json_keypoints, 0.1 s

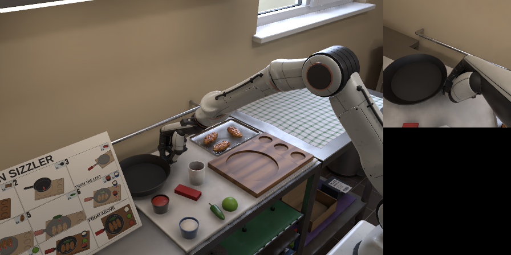R 787 122 41, -2 33 -94, 100 3 -1, 0, tips 22 58 174, 24 75 175, 9 62 99, -14 57 88, -30 57 79. Base. Camera -54 759 798, 64 -58 -50, -67 -75 0
{"arm": {"points": [789.0, 82.1, 154.1, 776.6, 121.2, 40.9, 796.6, 121.8, 40.7], "thumb": [21.9, 58.4, 174.1], "index": [23.7, 75.0, 175.3], "middle": [9.2, 61.7, 99.0], "ring": [-14.1, 57.0, 88.2], "little": [-30.0, 56.7, 79.2]}, "base": [0.0, 0.0, 0.000]}

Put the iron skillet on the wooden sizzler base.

{"arm": {"points": [788.9, 83.6, 184.3, 777.4, 123.5, 71.3, 797.4, 124.0, 71.2], "thumb": [24.5, 81.6, 164.2], "index": [27.9, 54.6, 166.7], "middle": [9.2, 61.5, 95.0], "ring": [-14.1, 58.0, 84.2], "little": [-29.5, 57.7, 76.2]}, "base": [-0.2, -0.2, 0.000]}
